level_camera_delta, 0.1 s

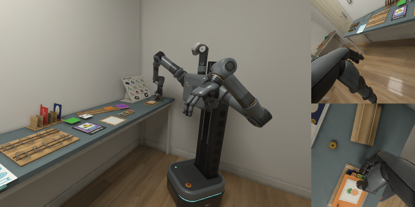R 8 410 1707, -51 67 -54, 45 74 50, 21, tips 17 28 123, 25 65 124, 6 66 124, -13 40 65. L 196 212 661, 0 100 0, 94 0 33, 96, tips 17 13 122, 29 -106 123, 6 -107 125, -18 -107 121. Base. Camera 1257, 1 27 96, 100 -3 0

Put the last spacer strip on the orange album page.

R508489505505499496501t500500500i500500500m500500500r500500501 L500500500 B500500500
